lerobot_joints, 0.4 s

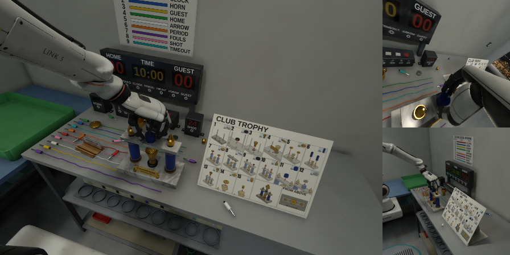R joints -13 -2 128 -62 54 82, 537 3 200, 1 1 -100, 63 -77 0, 40, tips 21 35 177, 34 97 178, 8 95 177, -15 60 80, -31 59 73. Torso joints 574. Base. Camera 92 -240 634, 77 16 -62, 26 -96 8
{"j1.pos": -13.5, "j2.pos": -1.9, "j3.pos": 127.7, "j4.pos": -62.0, "j5.pos": 54.2, "j6.pos": 81.5, "grip.pos": 30, "thumb_x.pos": 20.9, "thumb_y.pos": 34.6, "thumb_z.pos": 176.5, "index_x.pos": 33.7, "index_y.pos": 97.0, "index_z.pos": 178.2, "middle_x.pos": 8.4, "middle_y.pos": 95.4, "middle_z.pos": 177.5, "ring_x.pos": -14.6, "ring_y.pos": 60.5, "ring_z.pos": 80.2, "little_x.pos": -31.3, "little_y.pos": 59.3, "little_z.pos": 72.7, "t1.pos": 573.5, "forward.pos": 0.0, "left.pos": 0.0, "turn_left.pos": 0.0}

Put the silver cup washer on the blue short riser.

{"j1.pos": -13.4, "j2.pos": -5.1, "j3.pos": 124.9, "j4.pos": -59.7, "j5.pos": 59.1, "j6.pos": 74.4, "grip.pos": 37, "thumb_x.pos": 20.9, "thumb_y.pos": 30.6, "thumb_z.pos": 176.5, "index_x.pos": 33.7, "index_y.pos": 103.1, "index_z.pos": 178.1, "middle_x.pos": 8.4, "middle_y.pos": 101.5, "middle_z.pos": 177.5, "ring_x.pos": -14.4, "ring_y.pos": 58.4, "ring_z.pos": 90.2, "little_x.pos": -30.2, "little_y.pos": 57.1, "little_z.pos": 79.0, "t1.pos": 573.6, "forward.pos": 0.0, "left.pos": 0.0, "turn_left.pos": 0.0}
